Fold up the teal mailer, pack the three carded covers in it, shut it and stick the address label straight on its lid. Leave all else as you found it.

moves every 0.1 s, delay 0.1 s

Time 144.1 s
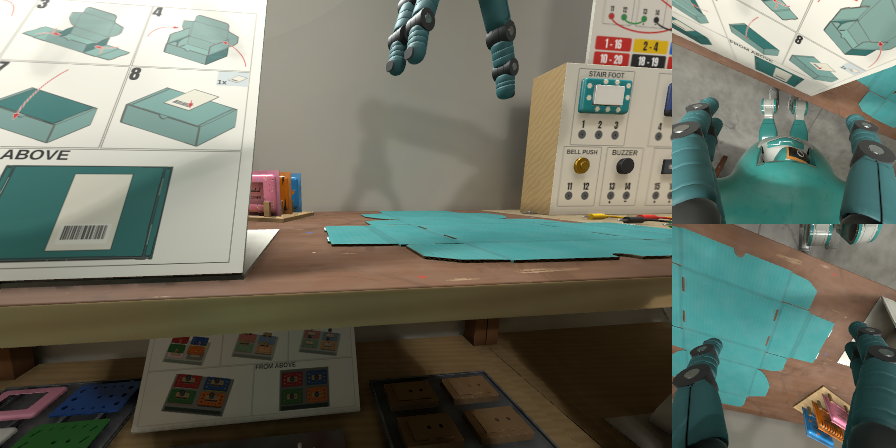C508 R530472314501600500411501454126t500425646i512574647m488574647e600424293 L461460287500600499589500546126t500575645i512426647m488426647e401420248 E472508

hold
R500498500 L500498500
R500493500e501495500 L500493499e499502506
R500487499e501488500 L501487499e499500509
R500481500501500500500e501481498 L500481500e500493507
R501477500e500477496 L500477499501500500500e502488505
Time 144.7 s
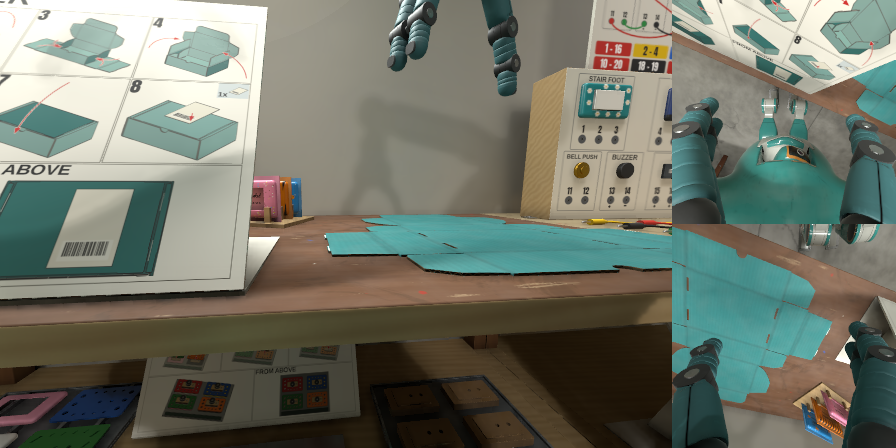C508 R530472314501600501411501454126t500425646i512574647m488574647e601425293 L462459286500600500589500546126t500575645i512426647m488426647e401423250 E472508

R500472499e499474494 L501472499e503485504
R500474499e499474494 L501474499e504484502
R500477500e500475493 L500478500e503483501
R500479500501500501500e500475493 L500479500500500501500e503483500
R500478499e500474493 L500478499e503481499
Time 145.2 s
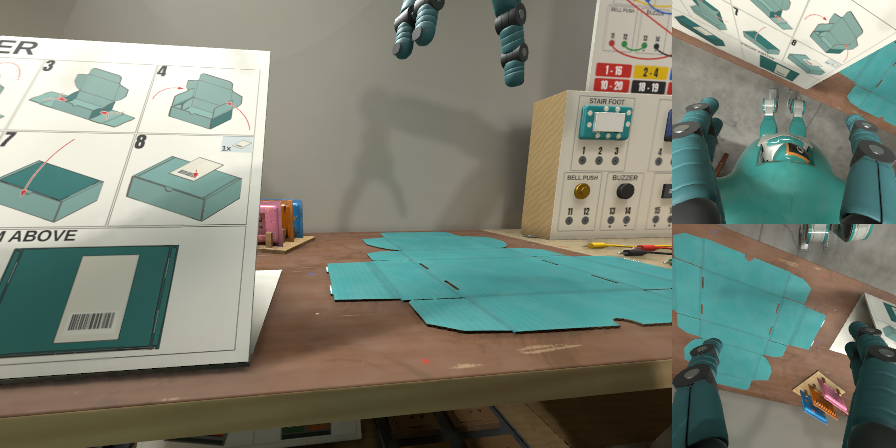C508 R531469312500600501411501454126t500425646i512574647m488574647e601423289 L463457285500600501589500546126t500575645i512426647m488426647e402427250 E472508

R501477499e500471492 L501477499e503479497
R500478499e499469491 L500478499e503479495
R500477500e498468489 L500476499501500500500e504478494
R500478500e498469489 L500478499e504479494
R501479499501500500500e498469488 L500479500e504479493
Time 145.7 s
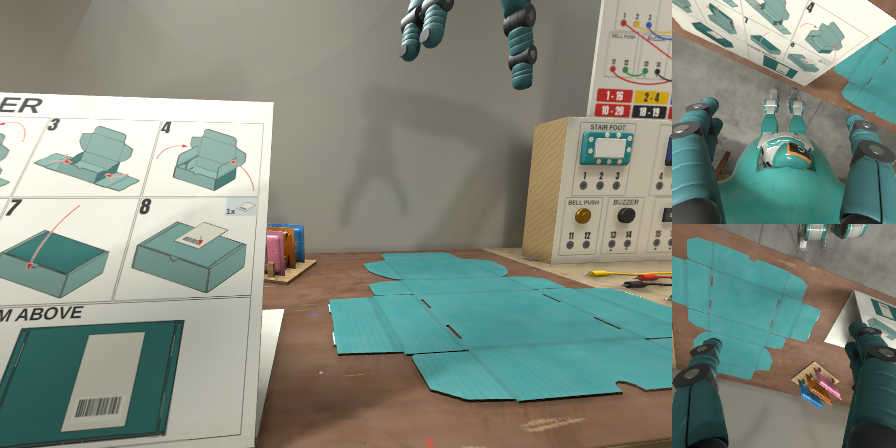C508 R532471310500600502411501454126t500425646i512574647m488574647e601422282 L464458282499600501589500546126t500575645i512426647m488426647e405430246 E472508

R500480499e497469488 L500481500e505479492
R500480500e496469487 L500481500e506480491
R500482501e494469487 L500482500e507482491
R499485501499500500500e492470487 L499484501e508484490
R499490502e490472488 L499490502499500500500e508487489
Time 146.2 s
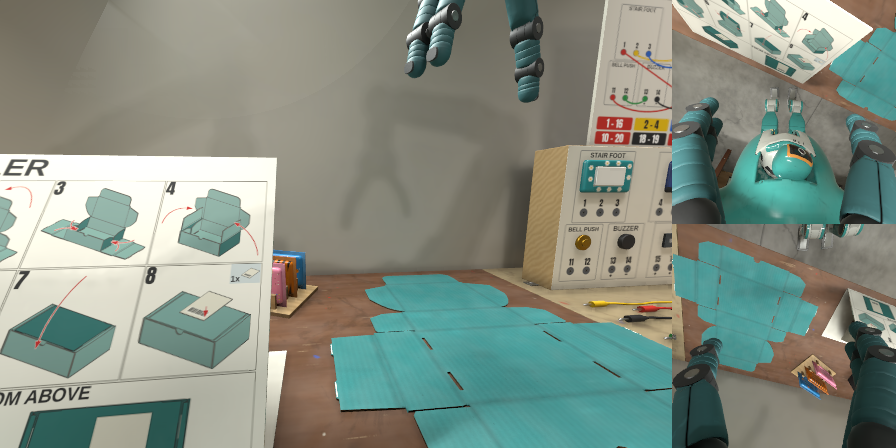C508 R533475309500600502411501454126t500425646i512574647m488574647e600420274 L464463281499600502589500546126t500575645i512426647m488426647e409434240 E472508

R499497503499500499500e491482494 L498498503498500499500e507496493
R498502503499500499500e495495501 L498503504e502503499
R499504502499500500500e499502504
hold
hold
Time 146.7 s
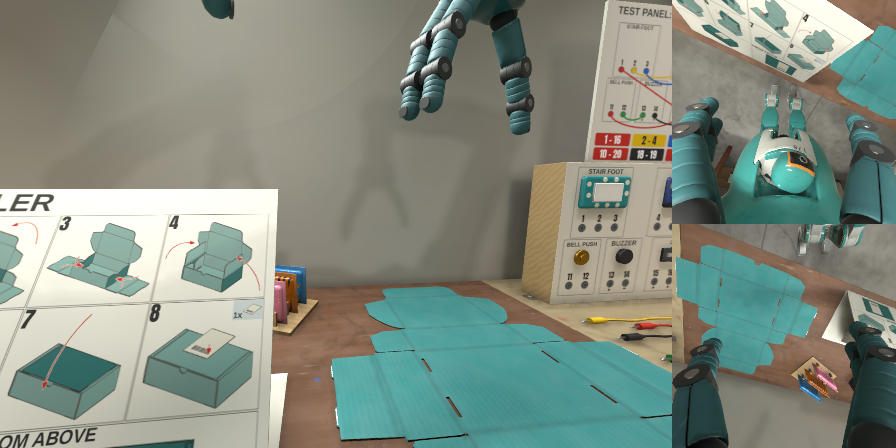C508 R533482310501600500411501454126t500425646i512574647m488574647e595419272 L464470282500600499589500546126t500575645i512426647m488426647e411440238 E472508

hold
hold
B498497498
B494493496
B491489493
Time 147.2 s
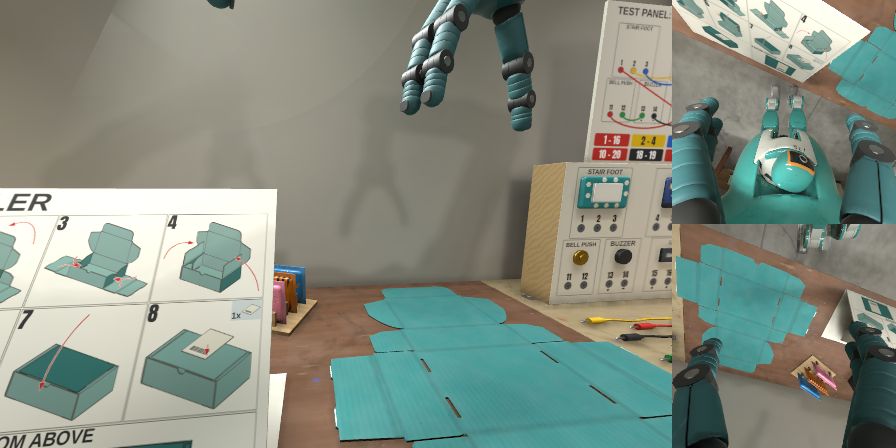C508 R533482310501600500411501454126t500425646i512574647m488574647e596419272 L464469282500600500589500546126t500575645i512426647m488426647e411439237 E472508

B488485491
B484481488
B481477486
B479474484
B477471483
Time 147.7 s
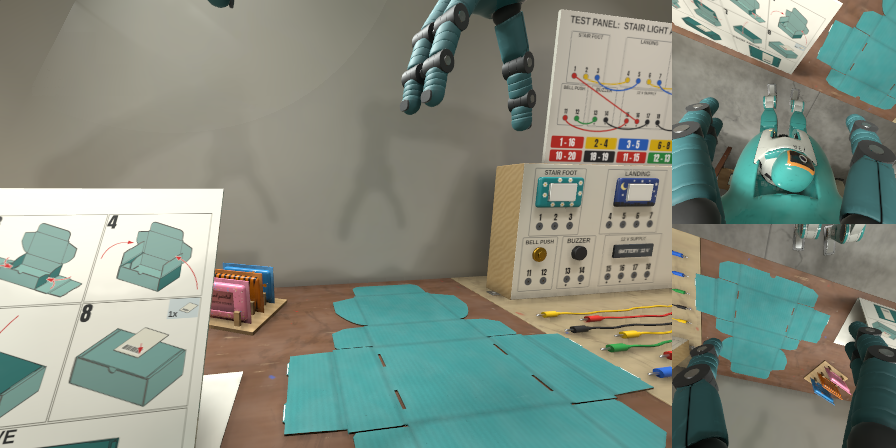C508 R533482310501600500411501454126t500425646i512574647m488574647e594420273 L464469282500600500589500546126t500575645i512426647m488426647e410439237 E472508

B475469482
B473467480
B471465478
B470464478
B469463477
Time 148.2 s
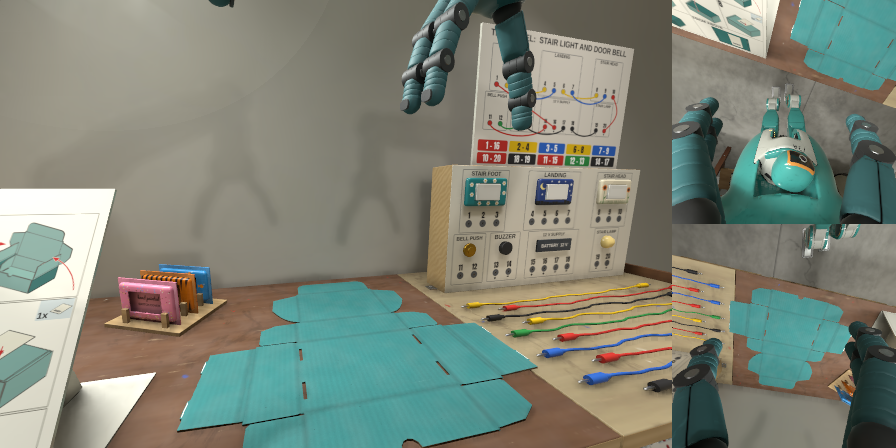C508 R533481310501600500411501454126t500425646i512574647m488574647e593420273 L464469282500600500589500546126t500575645i512426647m488426647e409439237 E472508

B469463477
L499500500 B468462476
B469463477
B470464478
B470464478
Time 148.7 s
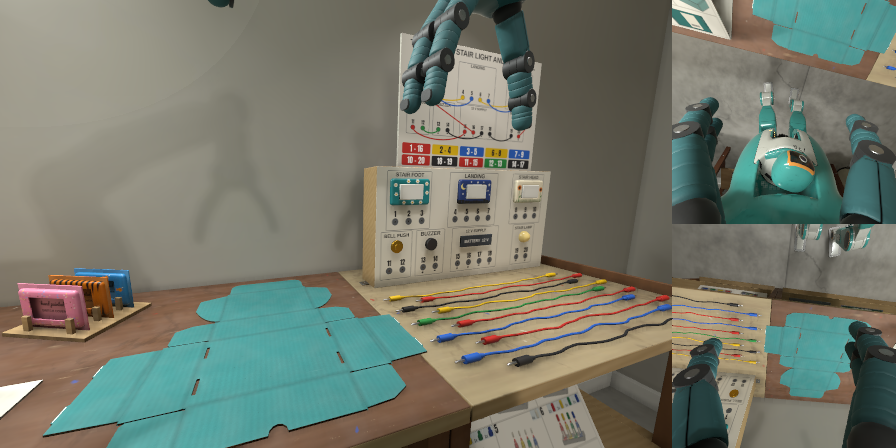C508 R533481310500600500411501454126t500425646i512574647m488574647e593420273 L464469282500600500589500546126t500575645i512426647m488426647e408439237 E472508

B472466479
B474469481
B476471482
B478473483
B481476486
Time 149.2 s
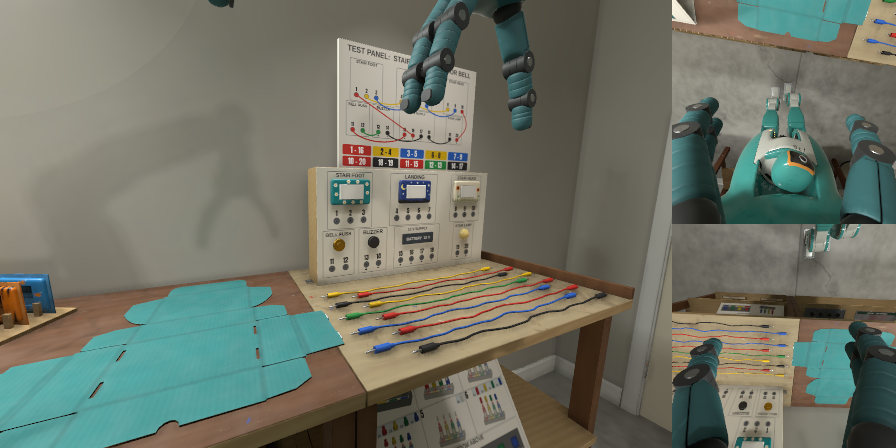C508 R533481310500600500411501454126t500425646i512574647m488574647e594420273 L464469282500600500589500546126t500575645i512426647m488426647e409439237 E472508

B484480488
B487484490
B490488492
B493491495
B496495497
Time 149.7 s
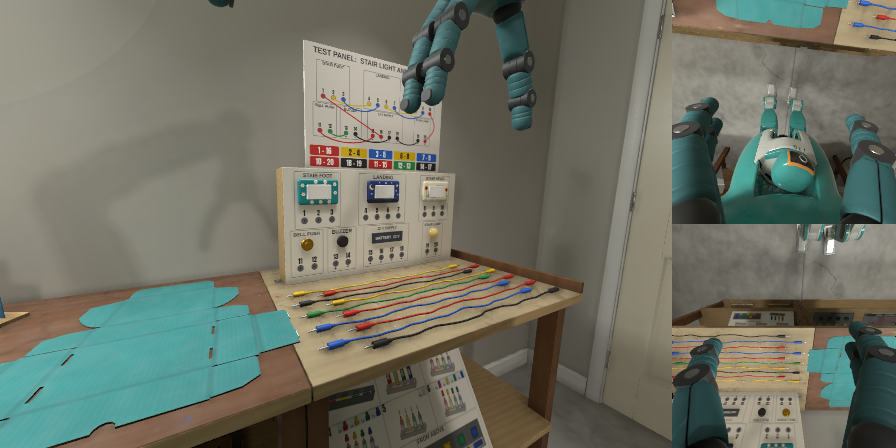C508 R533481310500600500411501454126t500425646i512574647m488574647e595420272 L464469282500600500589500546126t500575645i512426647m488426647e411439237 E472508

hold
hold
hold
hold
hold
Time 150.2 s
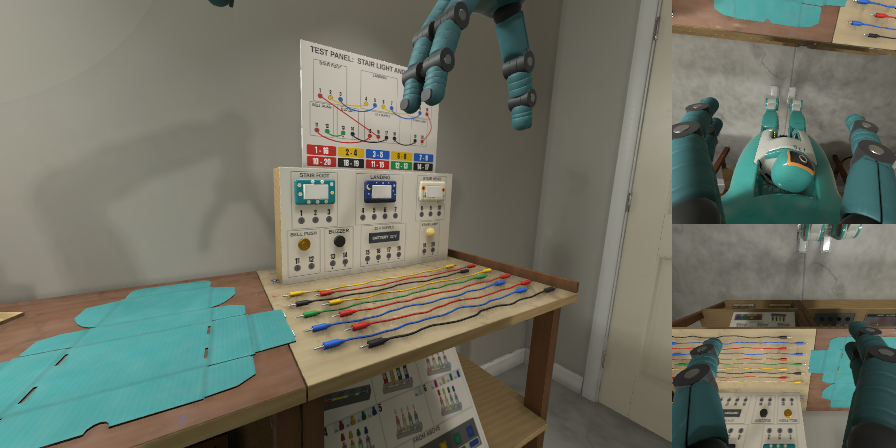C508 R533481310501600500411501454126t500425646i512574647m488574647e597420272 L464469282500600500589500546126t500575645i512426647m488426647e412439237 E472508

E502502
E519513
E548533
E580555
E598568
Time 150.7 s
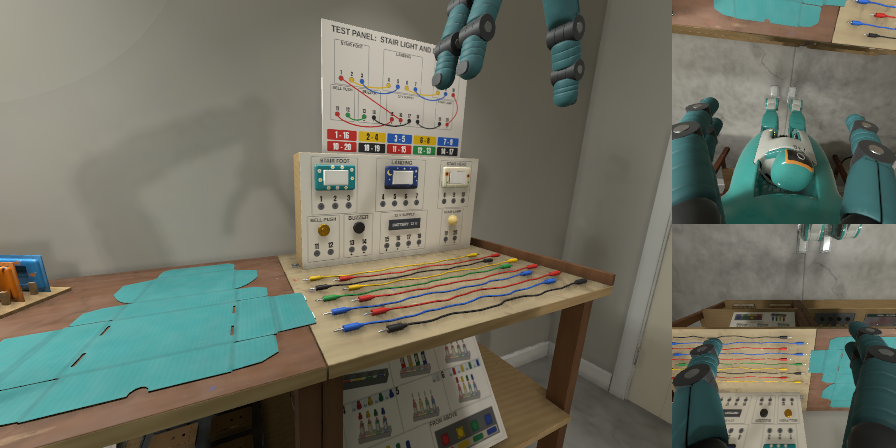C512 R542480305501600500407501464126t500425646i512574647m488574647e601418260 L470467285500600500593500536126t500575645i512426647m488426647e413437247 E479512

E597567
E573550
hold
hold
hold
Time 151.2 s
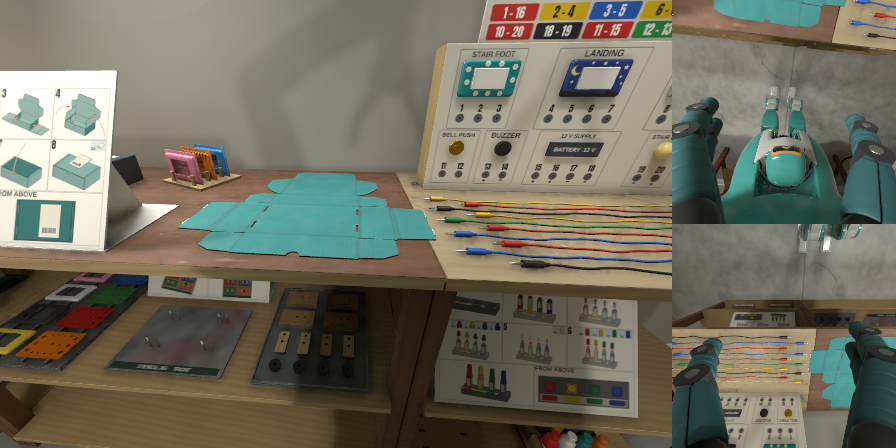C528 R569473282501600500400501503126t500425646i512574647m488574647e606411218 L496461292500600500600500496126t500575645i512426647m488426647e428431279 E502528

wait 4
Lt500502499i500498499m500498499
Lt500509495i500491496m500491496
Lt500518488i500481489m500481489
Lt500523483i500476485m500476485
Lt500519485i500480486m500480486
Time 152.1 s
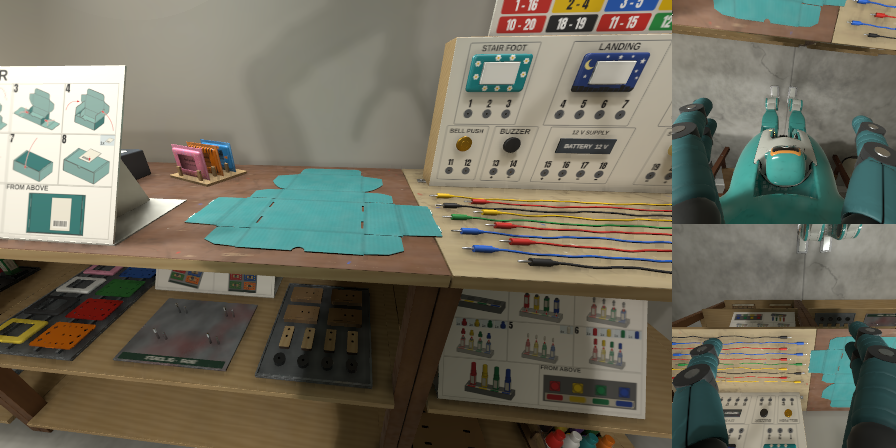C529 R570473281501600500400501505126t500425646i512574647m488574647e606411217 L496460292500600500600500495126t500584641i512417643m488417643e429430280 E503529

Lt500511491
Lt500504496
hold
hold
hold
R503499501501501500500
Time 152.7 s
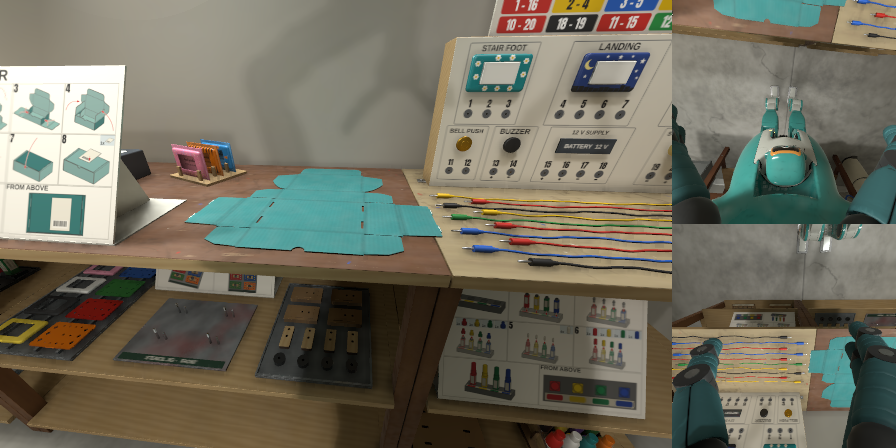C529 R570473281501600500400501505126t500425646i512574647m488574647e606411217 L496460292500600500600500495126t500602626i512398629m488398629e429430280 E503529

R508497502502502501500
R513494504504504502500
R518491505505506502500
R523490506506507503500e514508486
R528490507508508504500e518512483
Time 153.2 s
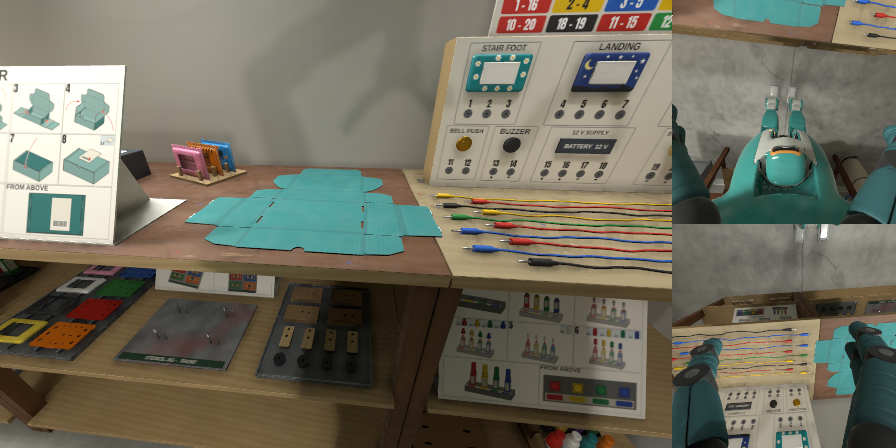C529 R576470283498600506401497511126t500425646i512574647m488574647e610413214 L496460292500600500600500495126t500602626i512398629m488398629e429430280 E503529

R532490507509509505500e521517484
R536492507509511505500e522520484
R539495507508512506500e524525486
R539498508508511508500e525530488
R539504510508511509500e525535491
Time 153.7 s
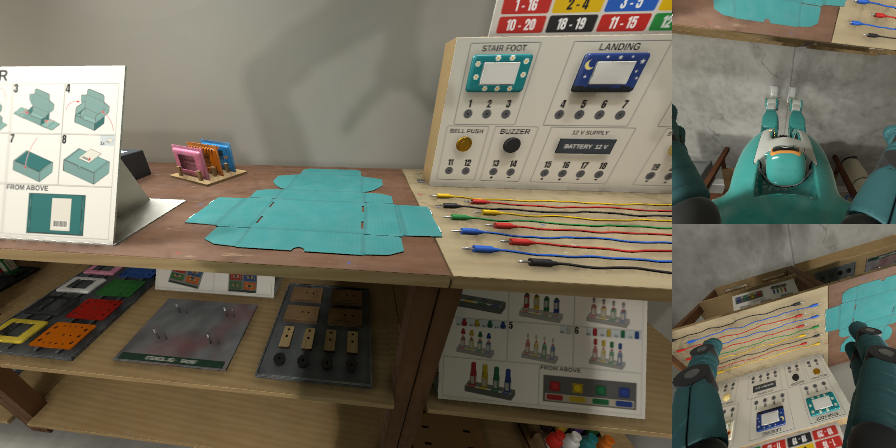C529 R594466288490597523406483528126t500425646i512574647m488574647e621423206 L496460292500600500600500495126t500602626i512398629m488398629e429431280 E503529

R537510512507511509500e524539496
R532516515506510510500e522542501
R526522518505509511500e520544508
R519529523503508511500e517548516
R508533529502506510500e513549525
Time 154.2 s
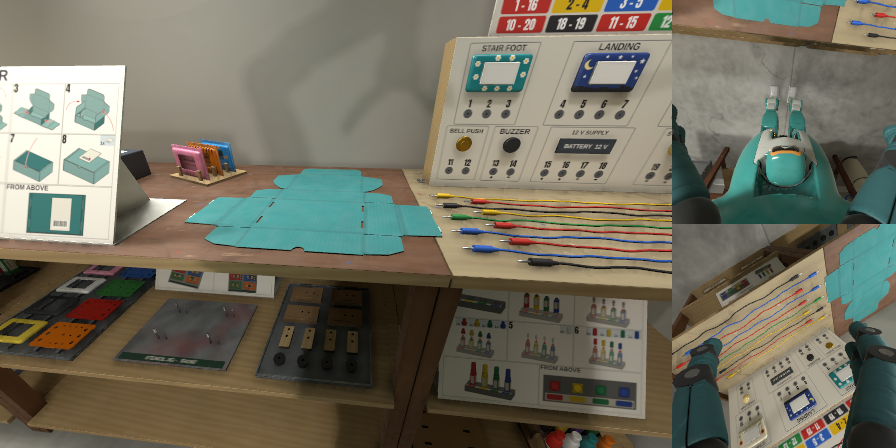C529 R611474297476590537418461541126t500425646i512574647m488574647e634445205 L496460292500600500600500495126t500602626i512398629m488398629e429431280 E503529

R498537533500504509500e505545531
R486540537498501509500e500542537
R473540541497498507500e493538545
R462538541497497505500e487533548
R452533541497495503500e481526550
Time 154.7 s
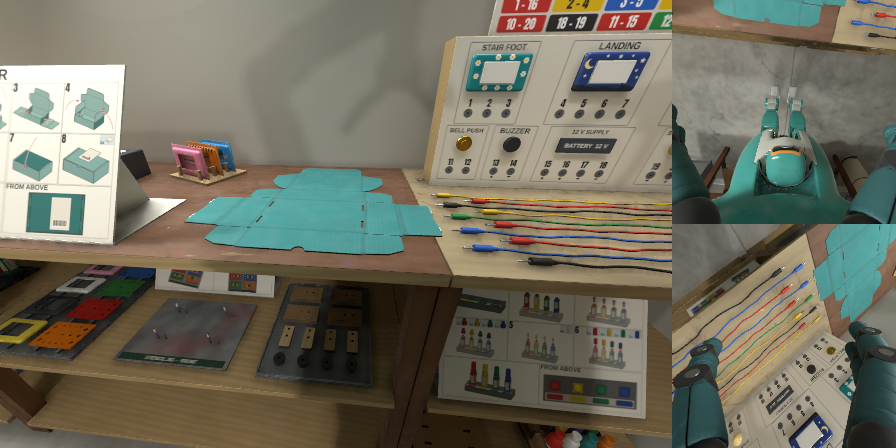C529 R603494316463586535426450544126t500425646i512574647m488574647e635469224 L496460292500600500600500495126t500602626i512398629m488398629e429431280 E503529

R443532539496493500500e475521553
R436526537497491497500e470513553
R433519533498491495500e466506550
R432515528499491493500e463501547
R433511522500490491500e461496543
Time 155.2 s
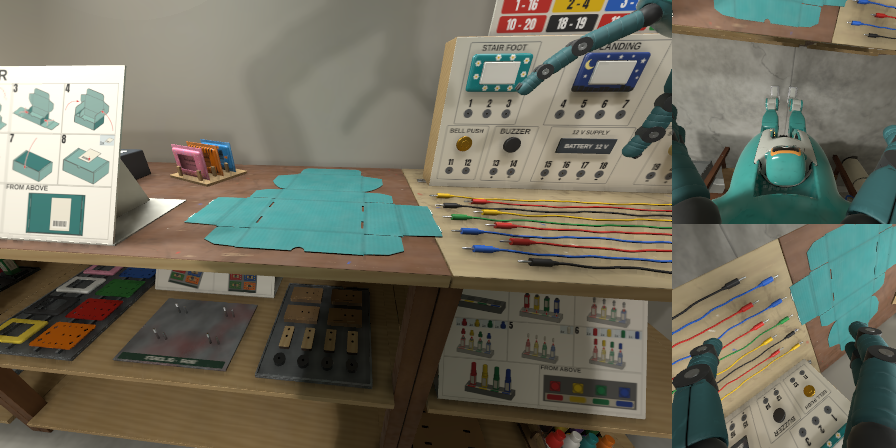C529 R570507335462589524418456536126t500425646i512574647m488574647e621478252 L497460292500600500600500495126t500602626i512398629m488398629e429430280 E503529

R437507518501490490500e461492537
R441503515502491490500e460490533 L500500500
R447501511503492490500e462488527
R452499508504493490500e464487522
R458498506504493490500e467487518
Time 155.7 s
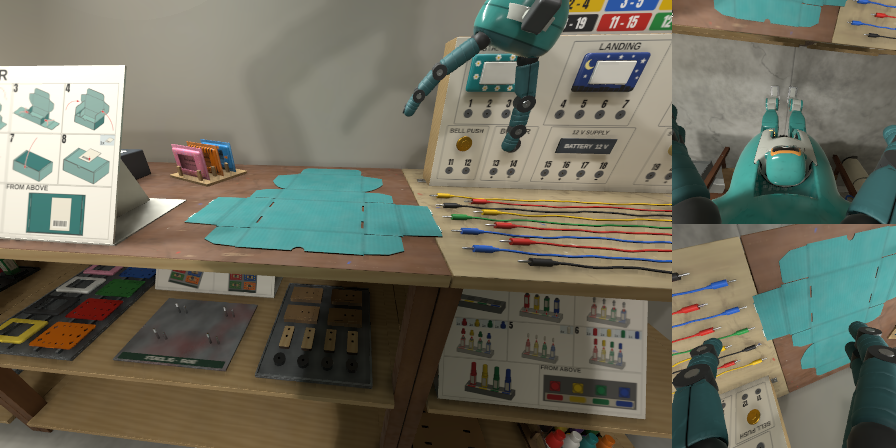C529 R538510343476595521406472519126t500425646i512574647m488574647e599474272 L496460292500600500600500495126t500602626i512398629m488398629e429431280 E503529

R465499504504494491500e471488515
R472498503503495492500e477490511
R478497502503496494500e481491508
R485498501503498496500
R491497501502499498500
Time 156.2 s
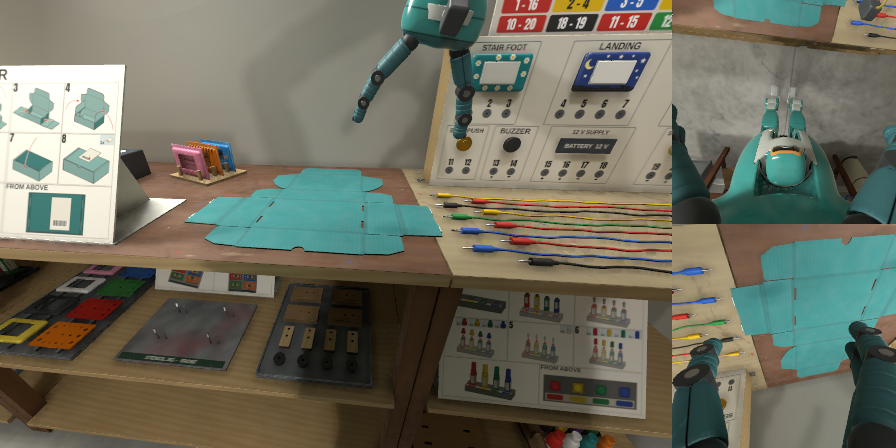C529 R523509345488596526402485509126t500425646i512574647m488574647e584468279 L496460292500600500600500495126t500602626i512398629m488398629e429431280 E503529

hold
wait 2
R500500500
hold
Rt500497498i500504498m500504498
Rt500488493i500512494m500512494
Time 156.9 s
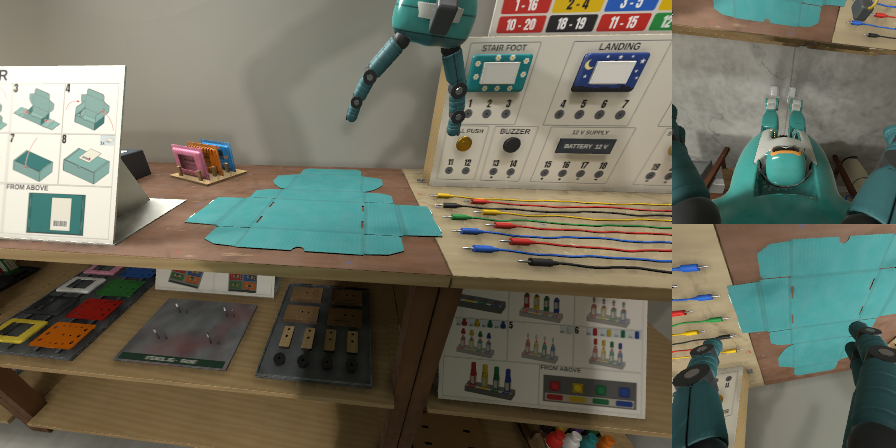C529 R521509345489596527401486508126t500425645i512574647m488574647e582467280 L496460292500600500600500495126t500602626i512398629m488398629e429430280 E503529

Rt500479486i500522487m500522487
Rt500478483i500524484m500524484
Rt500484486
hold
Ri500504497m500504497
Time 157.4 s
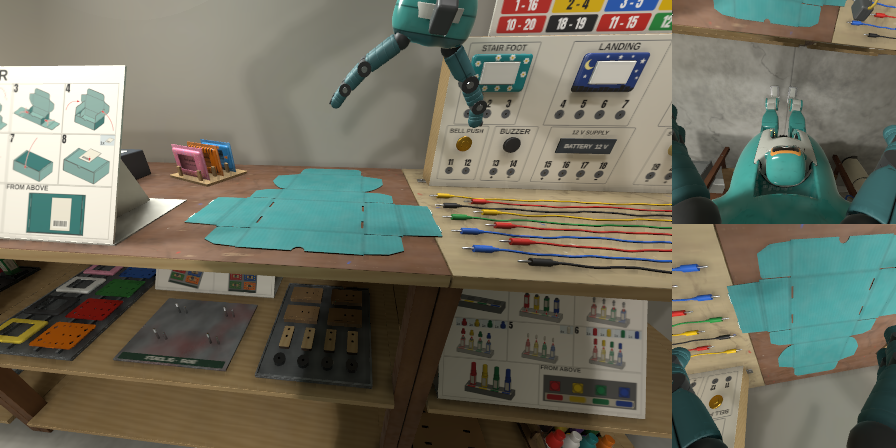C529 R521509345489596527401486508126t500400627i512600631m488600631e582467280 L496460292500600500600500495126t500602626i512398629m488398629e429430280 E503529

hold
hold
B499502508
B498505523
B497507536
B497507536
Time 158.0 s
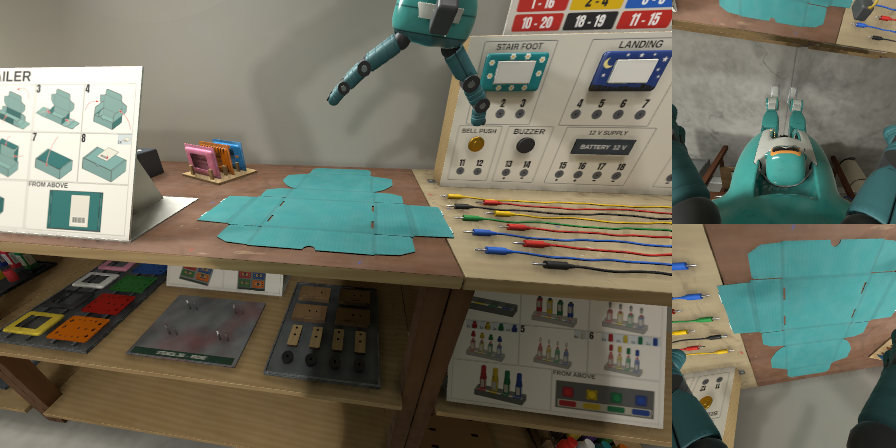C529 R521509345489596527401486508126t500399626i512603629m488603629e583467279 L497460292500600500600500495126t500602626i512398629m488398629e430430281 E503529

B498504523
hold
hold
hold
hold
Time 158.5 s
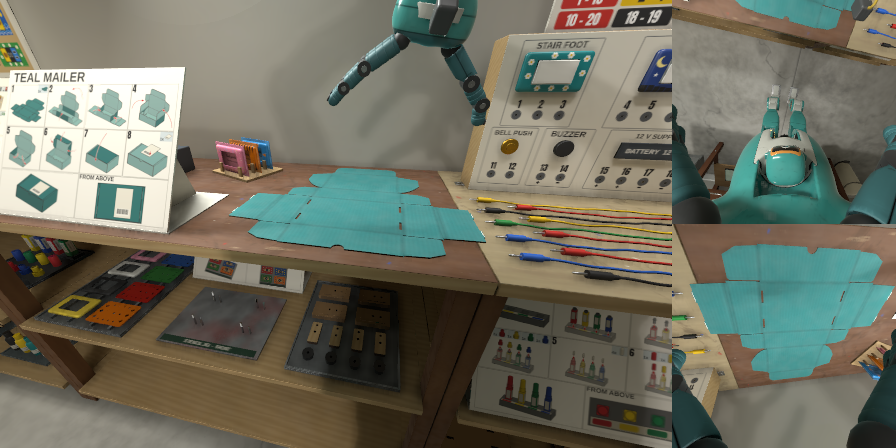C529 R521509345489596527401486508126t500399626i512603629m488603629e582467280 L497460292500600500600500495126t500602626i512398629m488398629e428431280 E503529

hold
hold
hold
hold
hold
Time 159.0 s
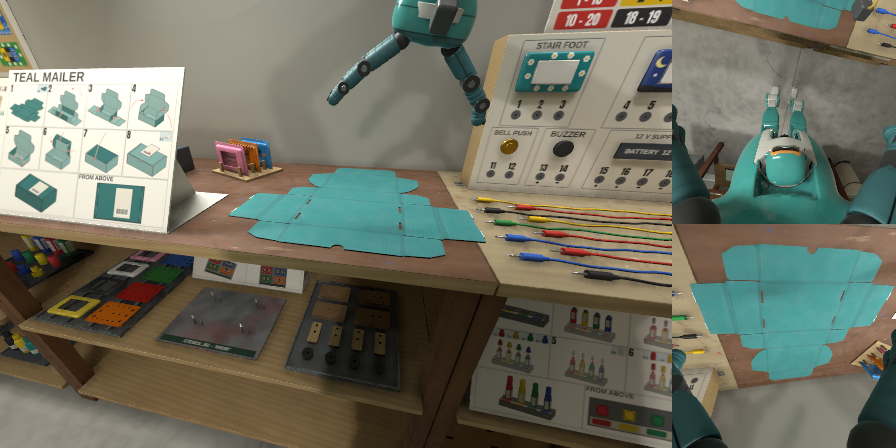C529 R521509345489596527401486508126t500399626i512603629m488603629e582467280 L497460292500600500600500495126t500602626i512398629m488398629e429430280 E503529

R500500501t500500501i500499501m500499501 L499502503501500500500t500499500i500501500m500501500
R503503505503501500500t500509508i500489506m500489506 L497511517504501498500t500491508i500511506m500511506e490497497
R506506510506501500500t500512510i500487508m500487508 L494521532508502496500t500488510i500513508m500513508e482495494
R507508511507501500500t500512510i500489507m500489507 L492525539510502495500t500488510i500513508m500513508e481502497
R507507512508502500500t500512509i500489507m500489507 L492527540510502495500t500487509i500512508m500512508
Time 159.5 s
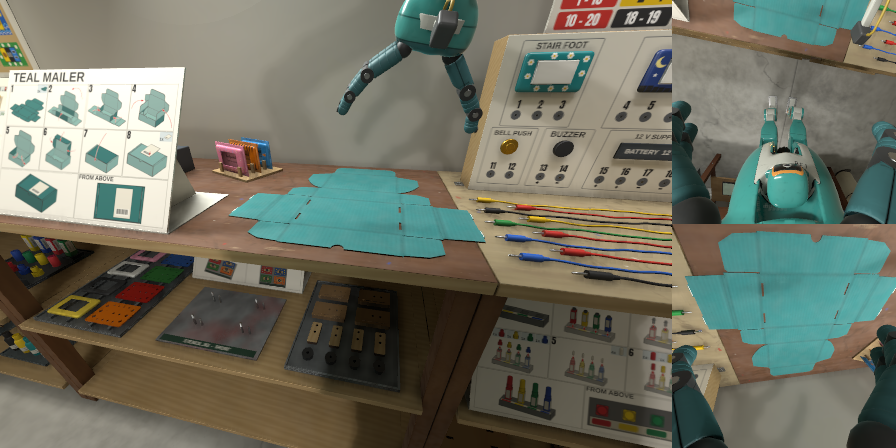C529 R523510348489594532401486509126t500407634i512592635m488592635e583468279 L495467301504600508600497493126t500593634i512408635m488408635e425430279 E503529

R507510512508502499500t500511508i500487509m500487509 L493529540510501495500t500488508i500512508m500512508
R507510512507502499500t500513508i500487508m500487508 L493529540510501496500t500497501i500502501m500502501
R507510512507501500500t500512505i500487506m500487506 L493529540510502496500t500489505i500509504m500509504
R508511512508501500500t500511503i500488503m500488503 L493530539510502495500t500498501i500503502m500503502e486526506
R508512512508502500500t500501500i500499501m500499501 L492531539511502495500t500501501i500502502m500502502
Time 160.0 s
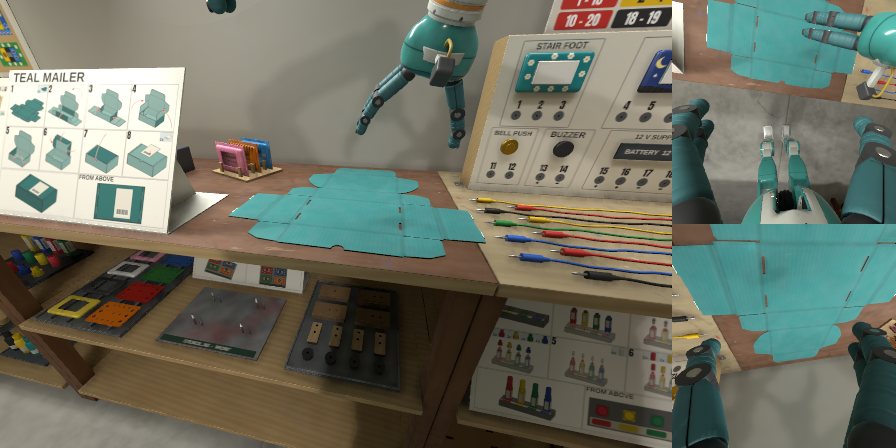C529 R526515355490589545402485509126t500426645i512574646m488574646e587472278 L491482324512596525599490489126t500579642i512421643m488421643e417439281 E503529

R507512512507502500500t500508504i500492504m500492504 L492532540511501496500t500502500i500500501m500500501
R507512512508502500500t500497500i500497500m500497500 L492532540511501496500t500493504i500506503m500506503
R507514512508502500500t500500499 L493533539510502496500t500498501i500501500m500501500
R507515512507501500500t500501500i500501500m500501500 L493534539510502496500
R507515512507501500500t500517504i500490503m500490503 L493535539511501496500i500498499m500498499
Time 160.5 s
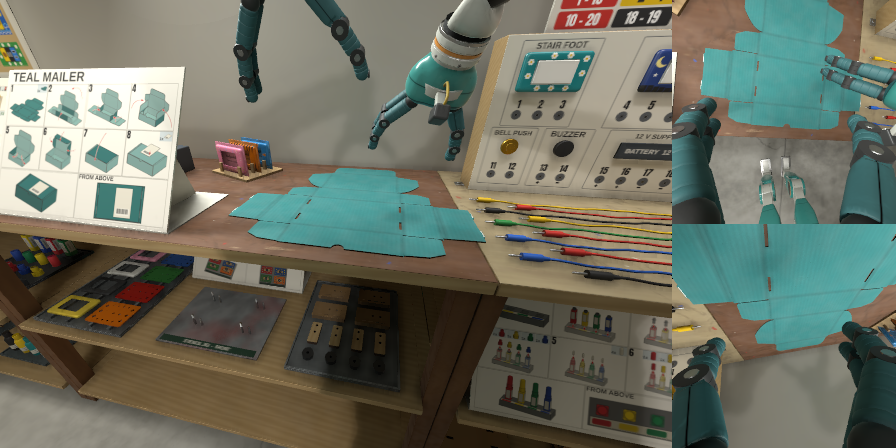C529 R530522362492582557402483510122t500428646i512567647m488567647e589477277 L487499345521589541597485484126t500577644i512424645m488424645e412453283 E503529

R507516512508501499500t500502500i500498500m500498500 L493536540511501495500
R507518511508502500500t500509502i500491501m500491501 L493536540511502495500
R507518511508502500500t500493497i500506498m500506498 L493537540511502496500
R507519512507501500500i500506498m500506498 L493538540510501496500
R507519512507501500500 L493540540510501496500
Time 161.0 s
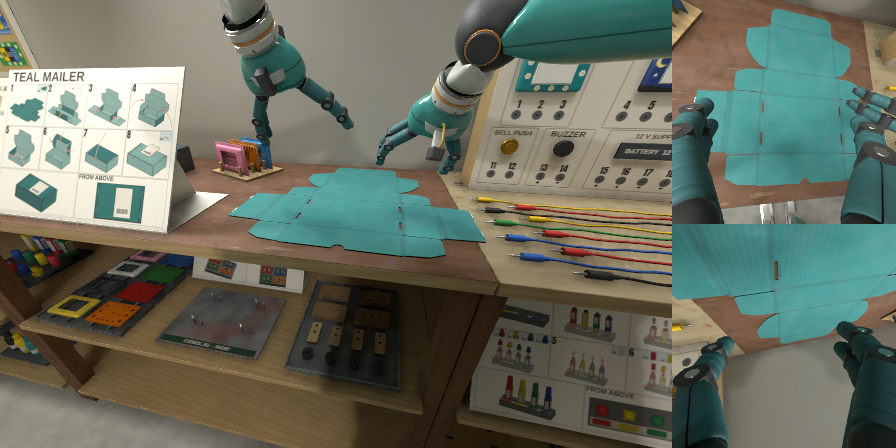C529 R533531369493573568402481510112t500435648i512564648m488564648e590484275 L484519367529577557596481477126t500579643i512422644m488422644e411467285 E503529

R507519512508502500500 L493540540511501496500
R508520512508502500500 L493541540511501496500
R507521511507501500500 L494539538510501496500
R505523510 L497533527507500497500
R503522509502500500500 L500526515
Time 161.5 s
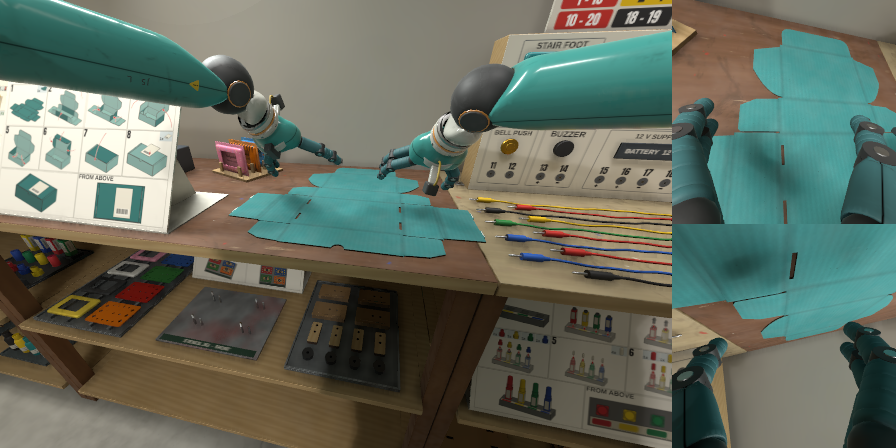C529 R537541376494564577403479510120t500431646i512568647m488568647e589493274 L480540388535564568594479472126t500579643i512422644m488422644e421485286 E503529

R501518505 L501519506
R501515501 L501515502
R500512500 L501511500
R500510499 L500510500
hold
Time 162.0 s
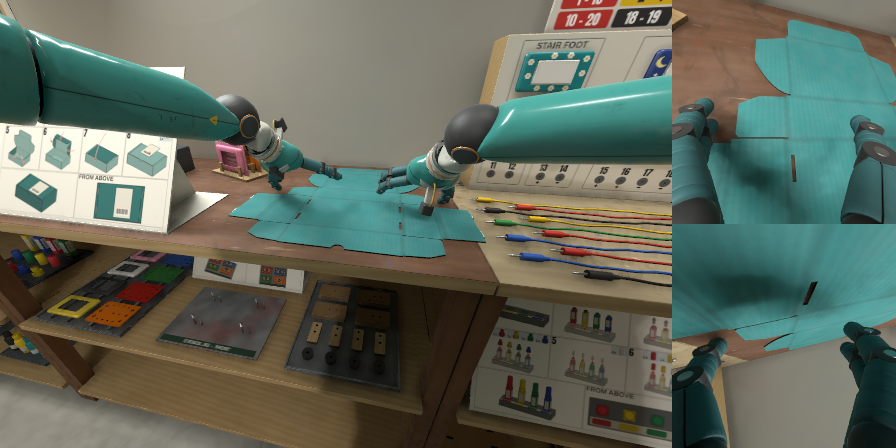C529 R537550378494563578403479509121t500430646i512568647m488568647e585498273 L480548391535563570594479472126t500579643i512422644m488422644e428492286 E503529

hold
hold
hold
hold
R498502498 L502502499
R494501495499501501500 L504503497499500500500
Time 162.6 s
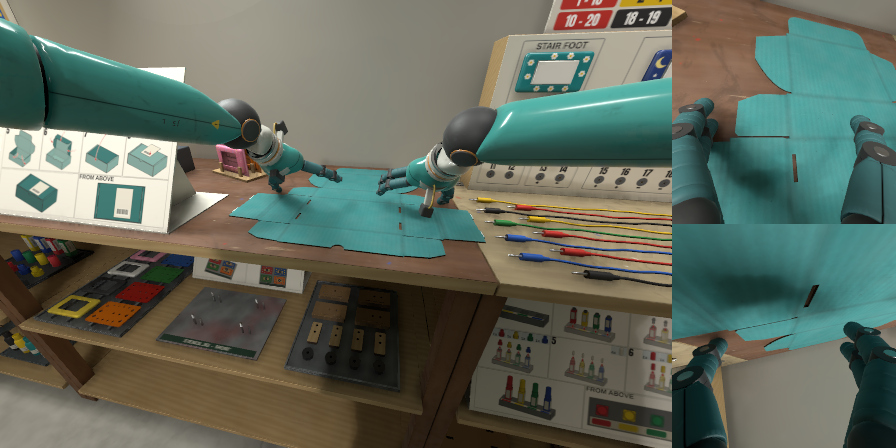C529 R537550378495563578402481509120t500431646i512568647m488568647e585498274 L481549391535563570594480472126t500579643i512422644m488422644e429492286 E503529

R490500491496500502500 L506503491496500500500
R488499489493499503500t500501500 L506502486493501501500
R490499487489498504500e503487504 L502501481488500501500m500503502
R492498485486496504500 L498501478485498501500
R494498483485495504500 L494502476484497501500m500503502
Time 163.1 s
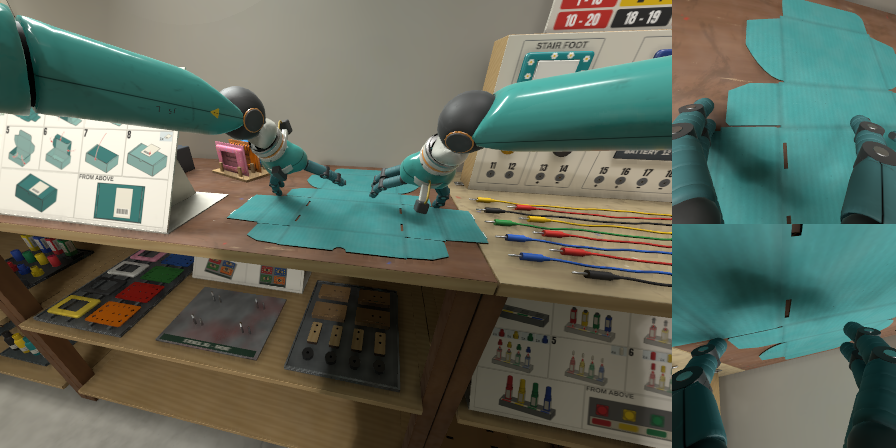C529 R533549372492571570403479509121t500430645i512568647m488568647e585495274 L482549384533571562594480474126t500579643i512422644m488420644e427490286 E503529

R494499482485494504500t500501500 L494502474484497502500
R494499482485494503500 L494503473485496502500m500503501
R494500482485495502500 L494503473485496501500m500503501
R494500482486495501500 L494503474485497501500
R494500481486495501500 L495504474485497501500
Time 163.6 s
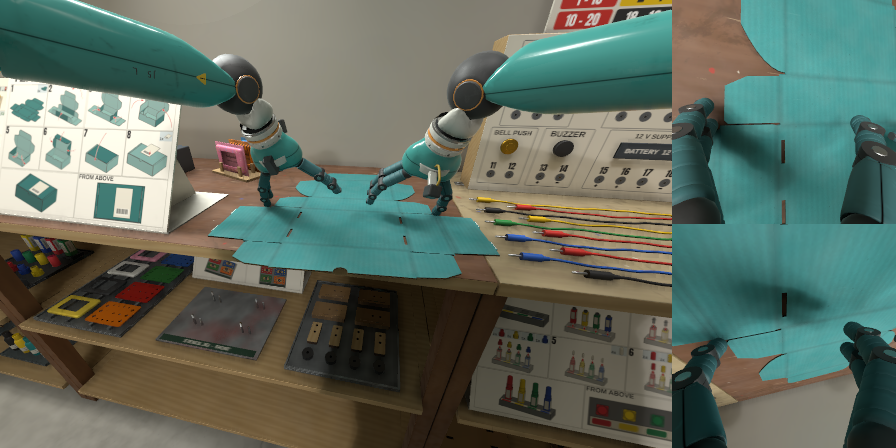C529 R530549362484587547402479505120t500431645i512568647m488568647e586490276 L479550371526586543596479484126t500579643i512422644m488422645e421484286 E503529

R495500481486495501500 L496504473486496501500
R496500481487495501500 L497504472486496501500
R497500481489495501500 L498505472487496501500
R497500481490495500500 L498504473489496500500
R499500485494497500500 L499504478
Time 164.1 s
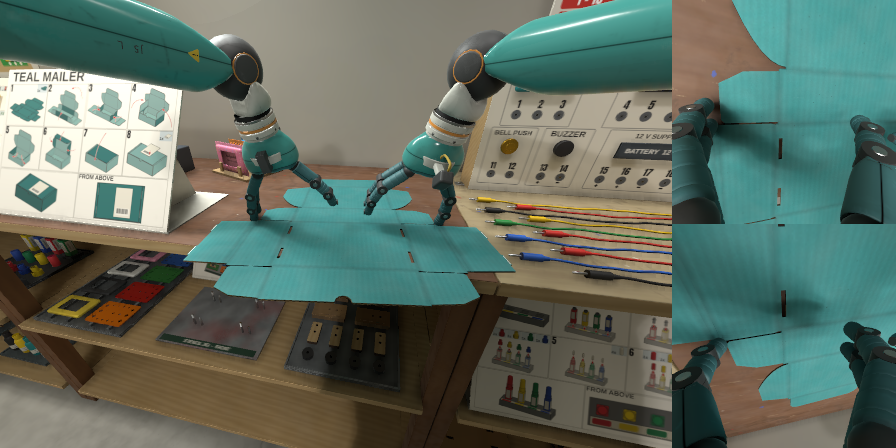C529 R528549351480595525402480500120t500431645i512568647m488568647e585488277 L477550356520595524598481494126t500579643i512422644m488422644e419481286 E503529

R499500490498498500500t500501501 L500503484497498499500
R500500495 L500503490
hold
hold
Lm500504501
hold
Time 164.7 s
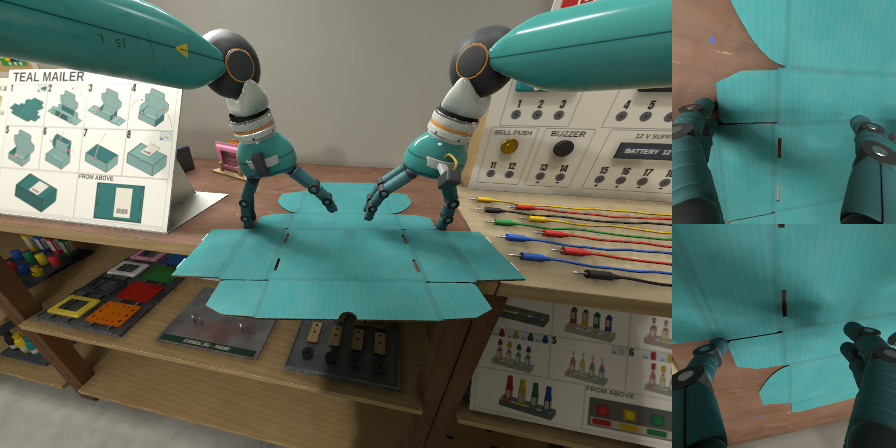C529 R528549347480596521402480498120t500431646i512568647m488568647e586487276 L477551351519596520598481497126t500579643i512422644m488422644e415481285 E503529

Rt500499500 Lm500504502
R500495502t500502501i500498501m500498501 L501497501
R500485503t500513502i500490502m500490502 L501487503
R497478494t500525503i500481503m500481503 L504480505501499500500
R490479474500500498500t500532501i500475503m500475503e513485496 L510484505501499503500m500498499
R485485459500501496500t500493498i500503499m500503499 L515493504500499505500
